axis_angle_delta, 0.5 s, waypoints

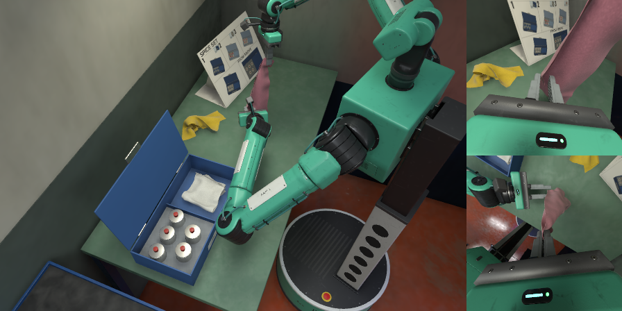R 517 10 1268, -15 14 -98, 84 -50 -20, 2. L 543 85 1057, 70 -59 -41, -64 -77 1, 16. Base. Camera -140 946 2135, 42 -46 -78, -75 -66 -1

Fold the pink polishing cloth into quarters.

right position: 0.0 0.0 0.0; rotation: 0.12 -0.09 0.99 0.1; gripper: 0.0
left position: 0.8 -0.7 -0.4; rotation: 0.44 -0.88 -0.15 0.1
base: 0.0 0.0 0.0
